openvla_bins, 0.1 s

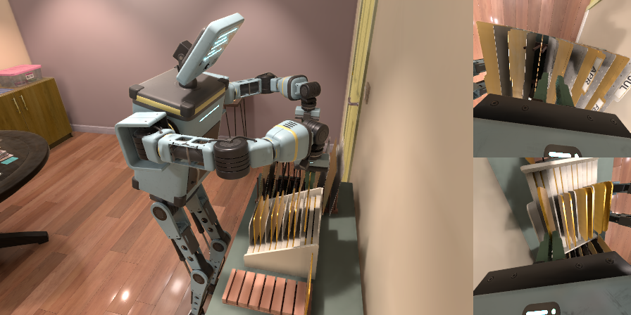R 258 97 1089, 4 87 50, -96 -10 25, 4. L 333 -123 1483, 1 86 50, 96 13 -25, 17. Base. Camera 1686, -5 -87 -49

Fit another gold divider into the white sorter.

129 134 135 128 128 128 0 128 128 128 128 128 128 39 128 128 128
